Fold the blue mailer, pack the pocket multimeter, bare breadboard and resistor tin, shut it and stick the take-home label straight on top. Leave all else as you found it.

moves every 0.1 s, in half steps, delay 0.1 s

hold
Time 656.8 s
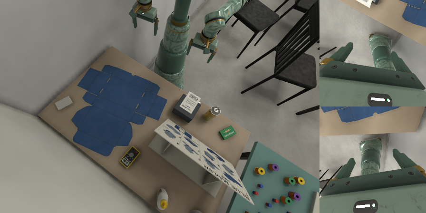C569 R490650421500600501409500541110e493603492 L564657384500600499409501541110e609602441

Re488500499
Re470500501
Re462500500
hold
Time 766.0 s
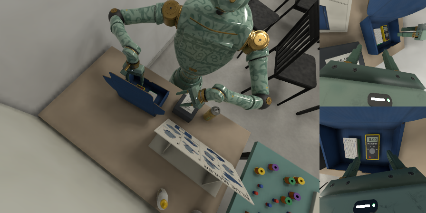C569 R470694365503597475403509523078e448649451 L539685330426566513467448579057e648669325

R408490550506470490500 L477488469478534507497
R406488550506470490500 L479486467478534509500
R408488550506470490496 L479486467478534509497
R418484536498466490500 L479488467478534509500
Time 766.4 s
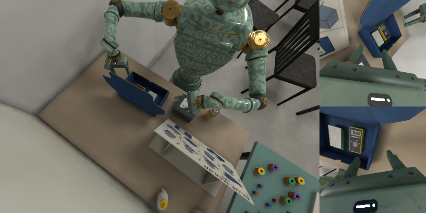C569 R450692376516597481401517502076e449645459 L534682323427565522492460591051e641668324

R431482517488460489491 L477490469480532507497
R448476490474452489500 L477488469480532507500
R461468466460446488489 L477488469478534509497
R472464453452442488500 L479488469478534509500
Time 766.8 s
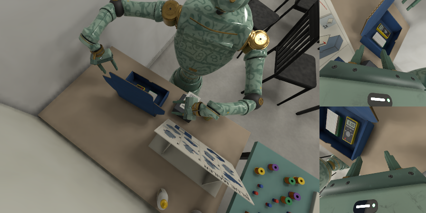C569 R436687377531592476408524469054e448646455 L530680316430565530517474595045e631666324

R476462447449438486490 L479486469478534507496
R478462445449438486500 L477488469478532507500
R478464447451442486496 L477490469480530507500
R484472459460456490500 L485492475484524505500
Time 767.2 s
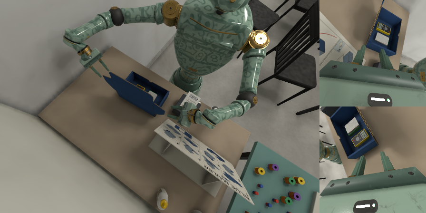C569 R431679366555575464434513426040e449650436 L525677309434566537542491590041e619660324

R491482474474472495500e511496422 L493494486490516504500
R496490490488486497500e510500454 L498496496
hold
L500498500498500500500
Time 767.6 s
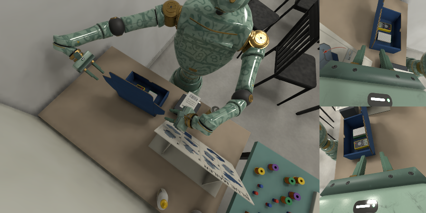C569 R429676361565566463450502414040e450650425 L523676307437567539551497586041e615658324

hold
hold
R502500506502502502500
R504500508502502502496 L498498502500500500495
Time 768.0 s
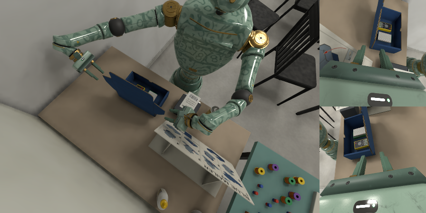C569 R429676362565567463450502414040e450650425 L523676307437567539551498586041e615658324

R518498499 L483498511
R533498483500502500496 L469498519500500500495
R541500476 L461498522
R539500478 L461498522
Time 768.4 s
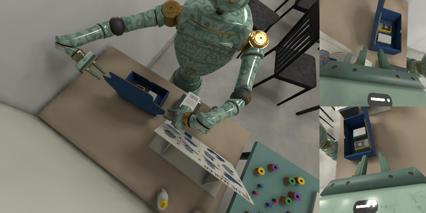C569 R434676360564568463448502415032e450653430 L518676309437567539551498586031e611657326

R531498483 L471498519
R521498489498500500468 L481498513500500502469
hold
hold
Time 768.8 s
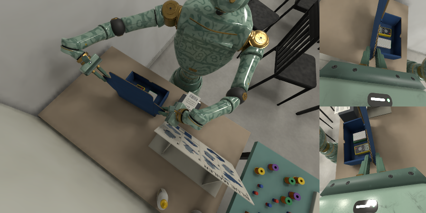C569 R439676357563568463448502415003e450655431 L513676312437567539551498586002e607657327

R504498498
R504500500500504498500 L498500504502494500500
R510500506500528498500 L502498510500470498500
R517500515500556500500 L505498520500442498500
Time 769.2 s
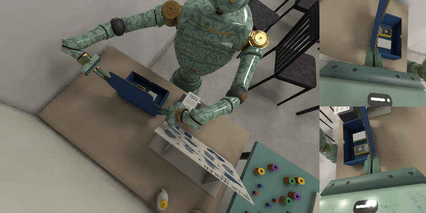C569 R439676357562568461445502417003e449656436 L513676312435567537547498588002e611659326

R523500519500570500500 L507498530498428498500
R525500517500574500500 L505498532500426498500e550510490
R526500511502576502500 L501500532500426498500e518498497
R526502511504574504500 L497500532500428498500
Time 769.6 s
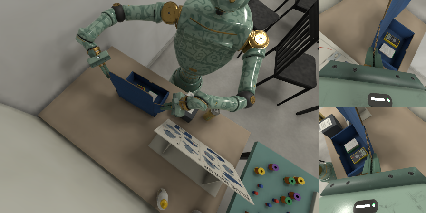C569 R443676360534567434411502455003e451642466 L514676317427568499497498600002e622662324

R524502509504564504500 L493500526500436498500
R520502507504552502500e519408513 L489500520500446498500
R518502503504546500500e516416493 L489500518502452498500
R522504501504544500500e507454484 L489500518502454498500
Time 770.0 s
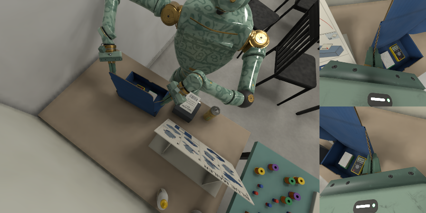C569 R447676361503568426400501496003e454624472 L513676321434568469457499590002e617660324

R522504497504542500500e493510488 L487500515502456498500
R520506495504542500500e479554483 L487498515500456498500
R520504497502532500510e481554481 L487498519500468500510
R524504501502514500508e488534489 L487498525500486500508
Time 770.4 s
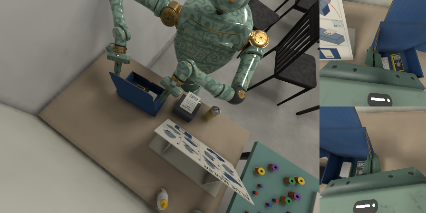C569 R451676361475568431406500533003e453625469 L511676324451568446426500567002e602656329

R528500501502502498508 L489498530502498500515
R530496501 L489496530
R528498495500498500512 L483498527500502500507
R525498487 L475498521
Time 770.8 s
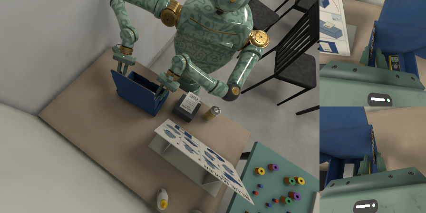C569 R457676361473569433407500537021e452627467 L509676329453569444423500564020e598655331

R521498481500500500505 L471498515500502502504
R521498477 L472498509
R510498490498498500506 L490498506500502500506
R485496517498500500500 L520498497500502500500
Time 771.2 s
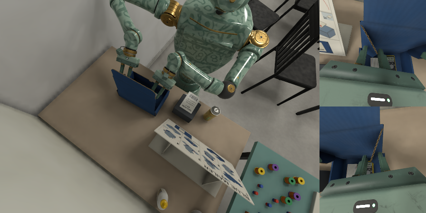C569 R462676357473569433407499537037e452620460 L503676332453568445424499565037e593655335

R477498527500494498500e500574556 L536498492500506500500
R481500521500486498500e510524544 L534498490500512500500
R483500517500482500500e518470535 L529500487500516502500
R479498521500482500500e523450533 L527500489502518502500
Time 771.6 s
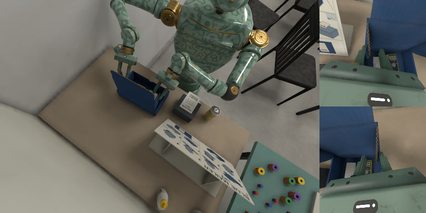C569 R458676361477569431405500532037e452628468 L508676331450568447427500568037e599656331

R479500521500482498497e523446525 L524498491500520500497
R479500521500482500494e521450517 L524498491500520500494
R477500521502476500500e524446509 L527500487500524500500
R473496519500472500500e518466509 L531500485500528500500
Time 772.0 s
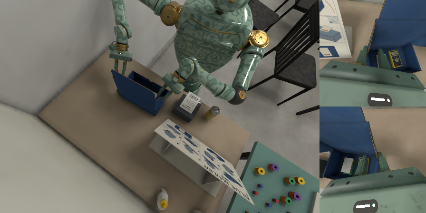C569 R453677366488569428401500517031e458614474 L514676328442568456439499579031e611658326

R467496521500470500500e507508520 L533500485500532500500
R469498523500468500500 L533498485500532500500
R473500517500460500504 L527502483500538500504
R474500501500444500500 L517502477500554500500
